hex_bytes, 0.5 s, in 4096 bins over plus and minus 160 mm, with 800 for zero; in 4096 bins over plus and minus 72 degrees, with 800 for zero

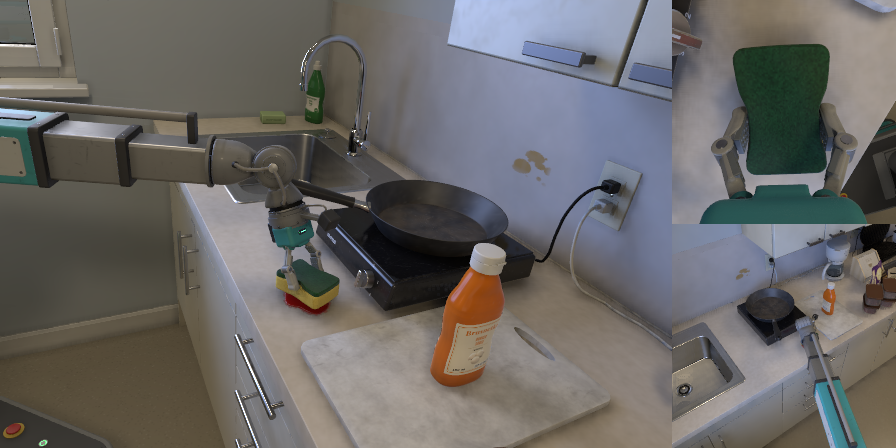R -7 456 681, 33 90 -27, -62 0 -78, 51. Camera 1408, 4 45 89, 100 -9 0

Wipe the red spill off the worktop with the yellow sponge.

78D8008F48008008004D3
